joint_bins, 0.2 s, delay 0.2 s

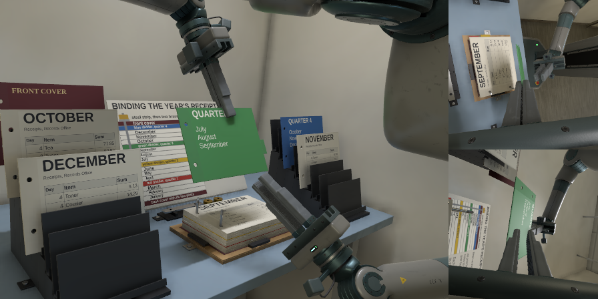R joints -4 14 -70 101 -134 -57 22, 363 94 165, 75 35 56, -57 -8 82, 14. L joints 94 35 -94 102 -57 86 -14, 488 106 286, -45 -23 -86, -87 -13 48, 1. Torso joints 743. Base. Camera -177 580 383, 80 -57 -21, -56 -82 10

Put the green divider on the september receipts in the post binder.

128 128 128 128 128 128 128 27 117 111 129 96 145 143 120 0 128 128 128 128
